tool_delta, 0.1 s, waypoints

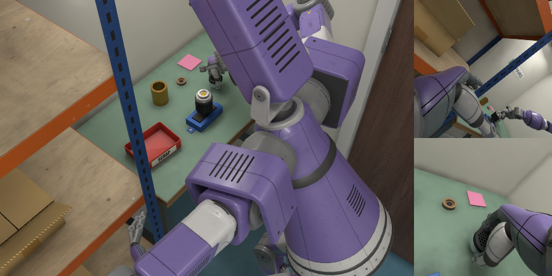R -3 1133 1205, 0 100 0, -24 0 97, 47, tips 15 15 124, 23 77 125, 7 77 125, -10 40 65. L -125 939 517, 47 3 88, 88 8 -47, 96, tips 15 12 123, 21 -106 124, 4 -106 125, -13 -107 122. Base. Camera 1170, -2 77 64, 100 3 0

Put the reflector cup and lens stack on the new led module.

R500500500500500500483t499503500i500497500m500495500r500500500 L500500500500500500500 B500500500
